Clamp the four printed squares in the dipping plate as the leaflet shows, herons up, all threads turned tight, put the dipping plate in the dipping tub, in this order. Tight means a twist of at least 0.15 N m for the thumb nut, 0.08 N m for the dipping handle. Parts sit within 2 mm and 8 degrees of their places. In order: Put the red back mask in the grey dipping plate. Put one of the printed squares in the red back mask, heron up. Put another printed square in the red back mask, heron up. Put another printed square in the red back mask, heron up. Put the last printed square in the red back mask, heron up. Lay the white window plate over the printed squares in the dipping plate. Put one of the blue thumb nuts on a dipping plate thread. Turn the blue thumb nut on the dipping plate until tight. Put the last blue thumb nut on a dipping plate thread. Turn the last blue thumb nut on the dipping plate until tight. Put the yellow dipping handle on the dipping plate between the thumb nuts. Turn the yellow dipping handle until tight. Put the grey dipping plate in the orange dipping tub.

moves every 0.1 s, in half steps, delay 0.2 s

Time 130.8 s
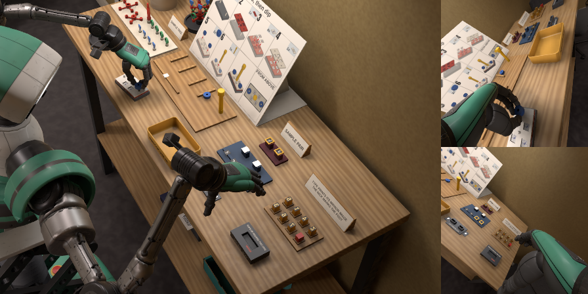C548 R509757441499600500580501560096t515488623i521606624m504606625r487607622l472604602e449767384 L441808593500600500402500519009t515467623i523436626m506448624r490457556l478458551e335755607

hold
hold
L500500500
L501502502
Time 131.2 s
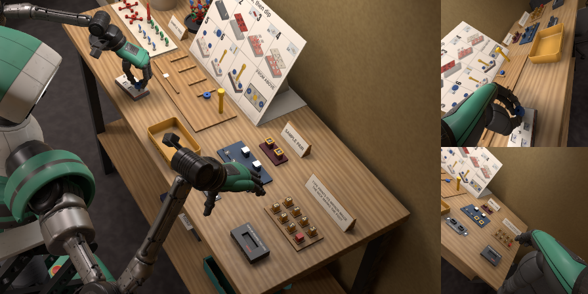C548 R509757441499600500580501560096t515488623i521606624m504606625r487607622l472604602e449767384 L441808593500600500402500519010t514467624i524437626m506448624r490457556l478458551e335755607

L501504502
L500504500
L500506500
L500508500e500496500
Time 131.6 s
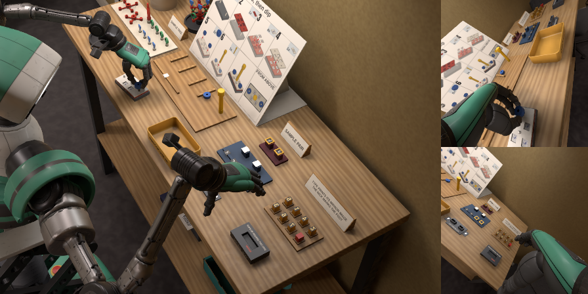C548 R509757441499600500580501560096t515488623i521606624m504606625r487607622l472604602e449767384 L441808593500600500402500519010t514467624i524437626m506447624r490457556l478458551e335755607

L500508500e502492499
L499508498e500498500
Lt504484495i497516494m501500501
Lt505482494i497517494m501501500
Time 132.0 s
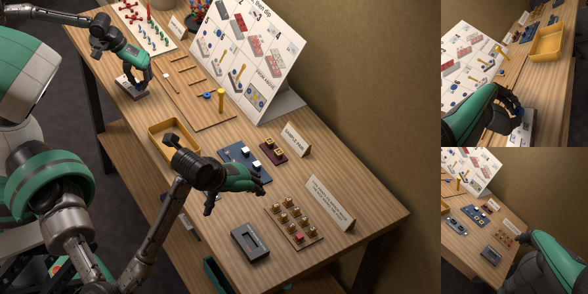C548 R509757441499600500580501560096t515488623i521606624m504606625r487607622l472604602e449767384 L442809593500600500402500519010t513467624i524438626m506447624r490457556l478458551e335754607

Lt505479493i497518493m500502500
Lm500501500
hold
Li495518493
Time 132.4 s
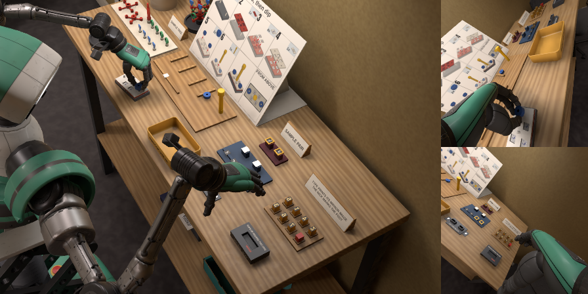C548 R509757441499600500580501560096t515488623i521606624m504606625r487607622l472604602e449767384 L442809593501600500402501519009t514467624i525438625m506448624r490457556l478458551e335754607

hold
L499500498
L499492498
L500490500
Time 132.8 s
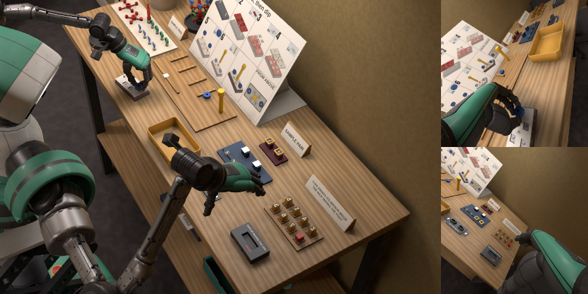C548 R509757441499600500580501560096t515488623i521606624m504606625r487607622l472604602e449767384 L442809593501600500402501519009t513467624i524438625m506448624r490457556l478458551e335754607

L500490500t505486496i497515495m500498501
hold
hold
L500498500t503486495
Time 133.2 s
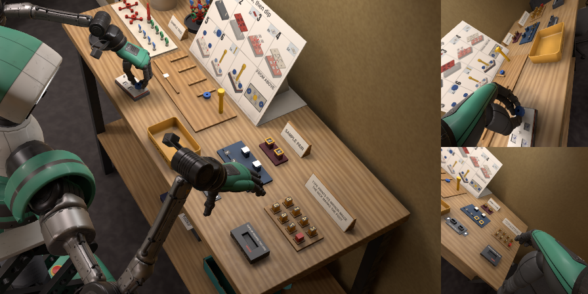C548 R509757441499600500580501560096t515488623i521606624m504606625r487607622l472604602e449767384 L442808593500600500402500519010t515468624i524437626m506448624r490457556l478458551e335754607

hold
hold
L497500499
L497502499
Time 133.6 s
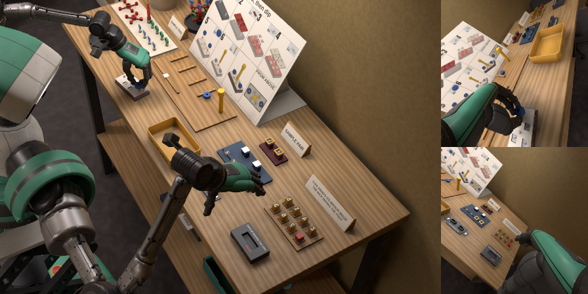C548 R509757441499600500580501560096t515488623i521606624m504606625r487607622l472604602e449767384 L442808593500600500402500519010t516468624i523437626m506448624r490457556l478458551e335754607

Lt501486496
L499504498
L499506498
L498508501
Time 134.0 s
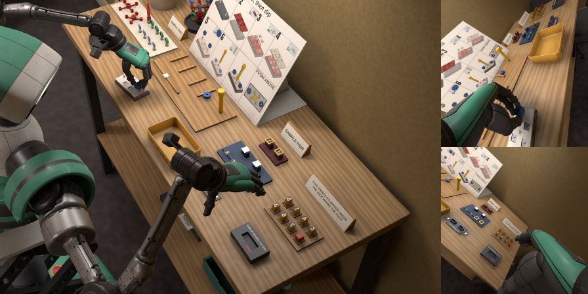C548 R509757441499600500580501560096t515488623i521606624m504606625r487607622l472604602e449767384 L441808593500600500402500519010t515468624i523437626m506448625r490457556l478458551e335754607

L498508501
L500508500
L500508500t502485495i498516494m501499500
Lt503483494i498517493m501500500
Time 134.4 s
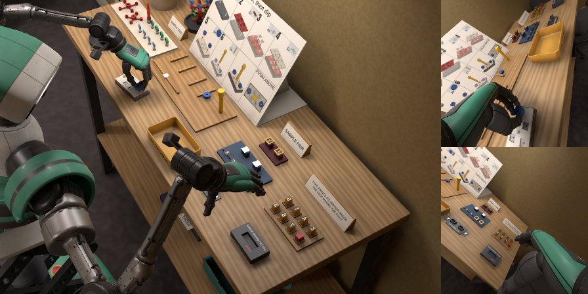C548 R509757441499600500580501560096t515488623i521606624m504606625r487607622l472604602e449767384 L441809593500600500402500519010t515467624i523437626m506448625r490457556l478458551e335754607

Lt503481493i497518493m500501500
Lt503479492
hold
Lt504480493
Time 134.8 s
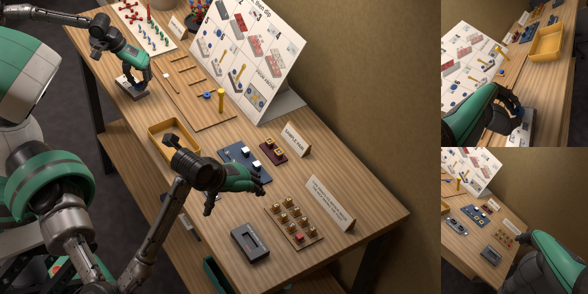C548 R509757441499600500580501560096t515488623i521606624m504606625r487607622l472604602e449767384 L441809593501600500402501519009t514468624i525438625m506449624r490457556l478458551e335754607

hold
L499498498
L497492499
L500490500
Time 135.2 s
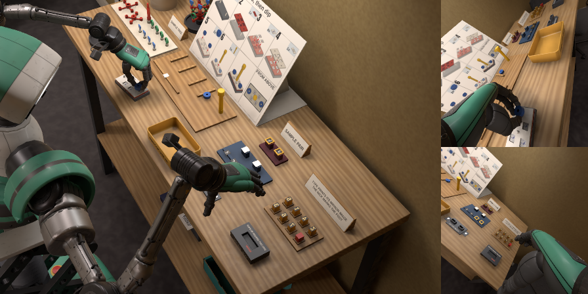C548 R509757441499600500580501560096t515488623i521606624m504606625r487607622l472604602e449767384 L441809593501600500402501519009t514467624i524438625m506449624r490457556l478458551e335754607

L500490500t503486496i497515495m501498501
hold
L500498500
Lt503486496
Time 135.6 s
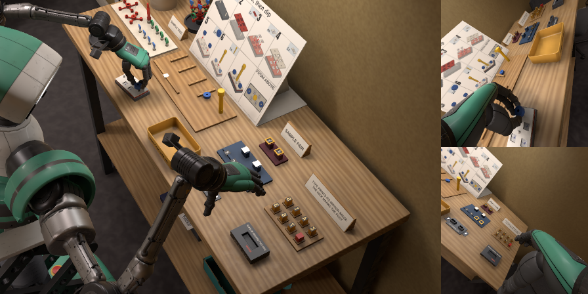C548 R509757441499600500580501560096t515488623i521606624m504606625r487607622l472604602e449767384 L441808593500600500402500519010t514467624i524437626m506448625r490457556l478458551e335754607

hold
hold
L502500499
L505502497
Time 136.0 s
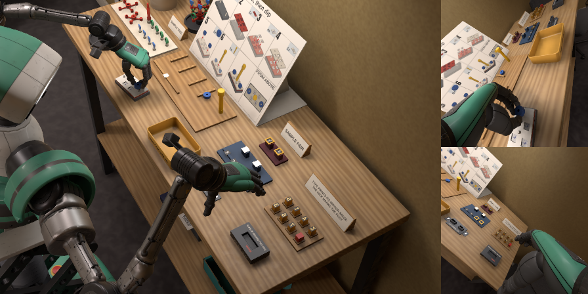C548 R509757441499600500580501560096t515488623i521606624m504606625r487607622l472604602e449767384 L441808593500600500402500519010t515468624i524437626m506448625r490457556l478458551e335754607

L504504500
L503504501
L500504500
L499506498
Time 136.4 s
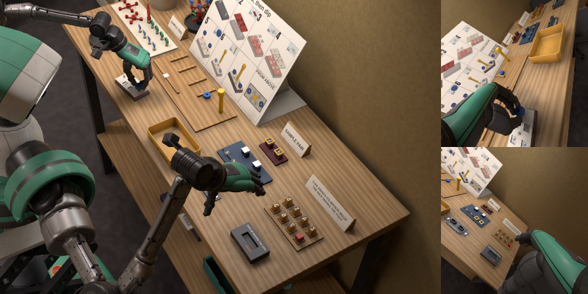C548 R509757441499600500580501560096t515488623i521606624m504606625r487607622l472604602e449767384 L442808593500600500402500519010t515468624i524437626m506448625r490457556l478458551e336754607

L499508498
L500510500
Lt502485495
Lt502483494i497517494m500499500
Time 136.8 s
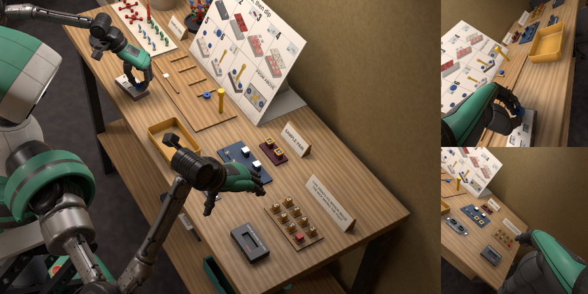C548 R509757441499600500580501560096t515488623i521606624m504606625r487607622l472604602e449767384 L442809593500600500402500519010t515468624i524437626m506448625r490457556l478458551e336754607

Lt503481493i497518493m500501500
Lt503480493i497519493
Lm500501500
hold
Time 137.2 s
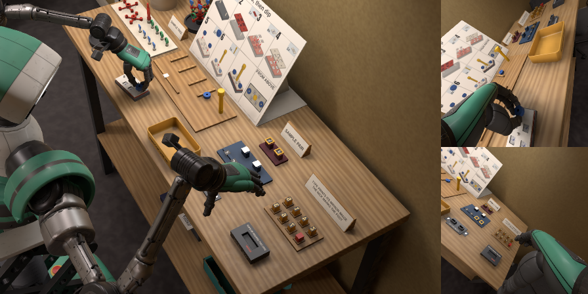C548 R509757441499600500580501560096t515488623i521606624m504606625r487607622l472604602e449767384 L442810593501600500402501519010t514467624i524437626m506448624r490457556l478458551e336755607

L498506501
L498500501
L498492501
L500490500
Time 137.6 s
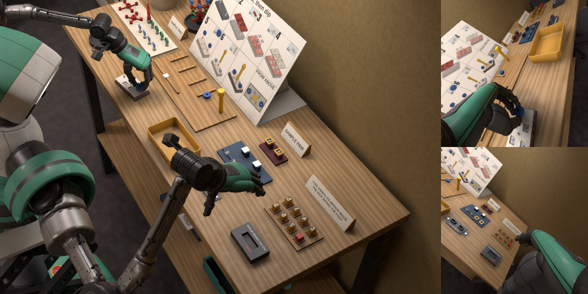C548 R509757441499600500580501560096t515488623i521606624m504606625r487607622l472604602e449767384 L442810593501600500402501519009t514467624i524438626m506448624r490457556l478458551e336755607

L500490500t503487496i497515495m500498501
L500494500
hold
hold
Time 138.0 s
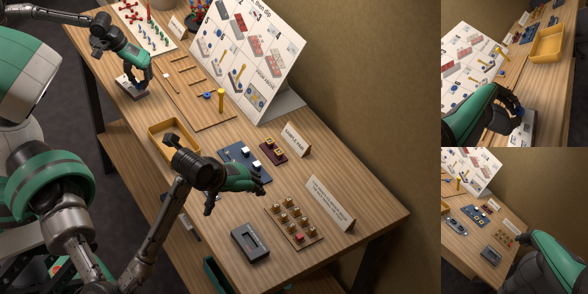C548 R509757441499600500580501560096t515488623i521606624m504606625r487607622l472604602e449767384 L442808593500600500402500519010t514467624i524437626m506448625r490457556l478458551e336754607

hold
L499500503
L497500504
L497502504
hold
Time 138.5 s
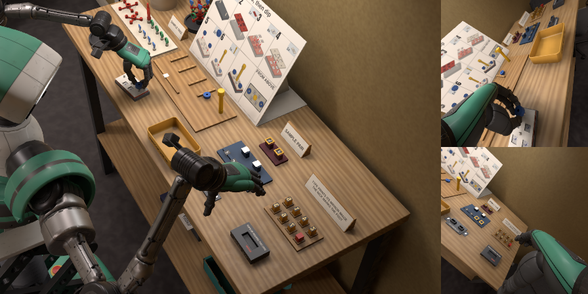C548 R509757441499600500580501560096t515488623i521606624m504606625r487607622l472604602e449767384 L442808593500600500402500519010t514467624i524437626m506447625r490457556l478458551e336754607

L498506501
L500508500
L499510498
L500508500
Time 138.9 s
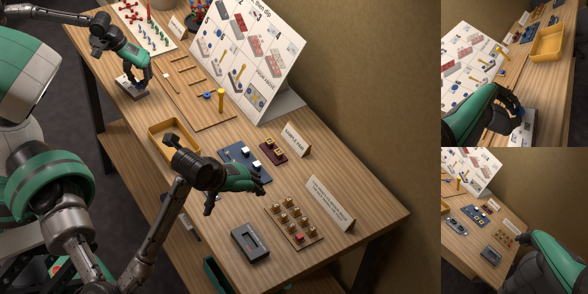C548 R509757441499600500580501560096t515488623i521606624m504606625r487607622l472604602e449767384 L442809594500600500402500519010t514467624i524437626m506447625r490457556l478458551e335755607

L498506501
hold
hold
L500506500t503490497i498511496m501500500
